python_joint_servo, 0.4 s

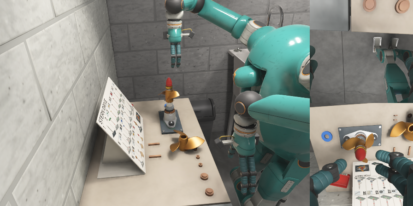R joints 117 67 -79 108 114 -92 -23, 416 -152 1114, 1 1 -100, 0 100 1, 42, tips 0 -30 145, 12 29 147, -12 29 147. L joints 54 98 -52 143 -93 75 -27, 276 307 907, 0 0 -100, 0 -100 0, 126, tips 0 75 145, 12 -74 147, -12 -74 147. Torso joints 470. Base. Camera 535 842 1453, -2 -88 -47, -100 5 -5
right.servo_j([2.046, 1.163, -1.377, 1.886, 1.998, -1.610, -0.395])
right.gripper.move(0.042)
right.move_thumb(0.000, -0.030, 0.145)
right.move_index(0.012, 0.029, 0.147)
right.move_middle(-0.012, 0.029, 0.147)
left.servo_j([0.940, 1.703, -0.911, 2.497, -1.631, 1.312, -0.479])
left.gripper.move(0.126)
left.move_thumb(0.000, 0.075, 0.145)
left.move_index(0.012, -0.074, 0.147)
left.move_middle(-0.012, -0.074, 0.147)
torso.move(0.470)
base.move(0.000, 0.000, 0.000)

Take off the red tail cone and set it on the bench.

right.servo_j([1.997, 1.153, -1.390, 1.882, 1.951, -1.577, -0.418])
right.move_index(0.012, 0.029, 0.146)
right.move_middle(-0.012, 0.029, 0.146)
left.servo_j([0.939, 1.702, -0.911, 2.496, -1.631, 1.313, -0.479])
